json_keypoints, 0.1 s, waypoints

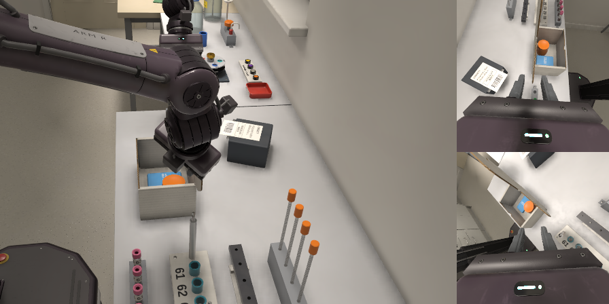R 510 -301 248, 0 57 -82, 69 -60 -41, 34. L 553 78 215, 0 -67 -74, -100 0 0, 34. Base. Camera 433 -951 776, 19 77 -60, 98 -19 7
{"right": {"points": [509.8, -369.5, 346.6, 492.0, -285.0, 259.1, 528.8, -317.0, 237.1]}, "left": {"points": [552.5, 158.9, 303.7, 525.7, 78.4, 214.6, 579.7, 78.5, 214.6]}, "base": [0.0, 0.0, 0.000]}

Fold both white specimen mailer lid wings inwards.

{"right": {"points": [544.2, -374.4, 310.8, 517.8, -293.5, 222.1, 571.0, -298.6, 217.8]}, "left": {"points": [551.7, 159.4, 303.4, 525.8, 78.6, 214.4, 579.8, 79.3, 214.5]}, "base": [0.7, -0.4, 0.000]}
